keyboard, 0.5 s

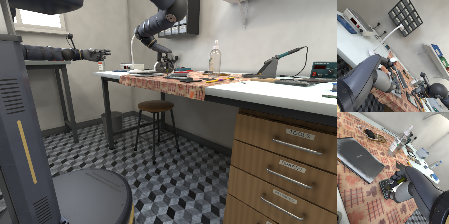R -8 40 984, 14 99 1, 99 -14 -2, 23, tips 15 28 125, 24 66 126, 6 66 125, -10 41 66, -22 39 59. L -383 -48 1110, 97 0 -24, -24 0 -97, 35, tips 15 -22 124, 24 -72 125, 6 -72 125, -10 -40 66, -22 -39 59. Base. Camera 856, 0 29 96, 100 0 0

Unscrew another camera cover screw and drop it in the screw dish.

R> x11 thumb 0 6 0 index 0 -6 0 middle 0 -5 0 L> x1
